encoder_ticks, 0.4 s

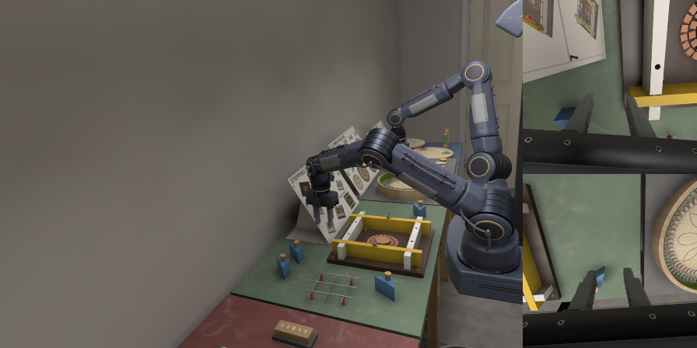R joints 30 10 22 106 -26 64 3, 392 -330 1017, 0 0 -100, -1 -100 0, 36. L joints -5 54 19 68 -36 71 -67, 580 85 942, -1 0 -100, -98 17 0, 42. Torso joints 525. Base. Camera 100 1275 1564, 49 -82 -30, -87 -48 -13
2393,2159,2296,3258,1749,2773,2083,36,1992,2662,2264,2822,1633,2851,1287,42,525,0,0,2048

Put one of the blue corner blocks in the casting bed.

2393,2159,2296,3258,1749,2774,2083,36,2047,2755,2256,2589,1628,2938,1114,42,525,0,0,2048
